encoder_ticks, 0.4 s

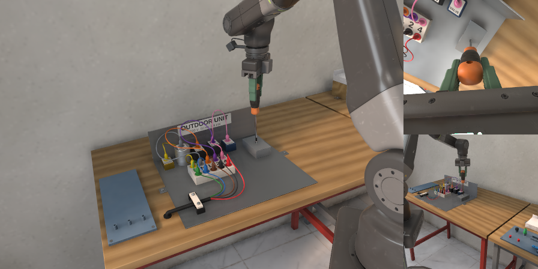R joints 38 37 75 1 65 -33, 450 -383 987, 5 -2 -100, -10 -100 1, 31. Torso joints 438. Base. Camera 168 496 1333, 43 -78 -46, -89 -44 -10
2480,2465,2904,2058,2791,1676,31,438,0,0,2048

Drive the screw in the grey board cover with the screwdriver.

2477,2467,2909,2048,2784,1893,22,438,0,0,2048
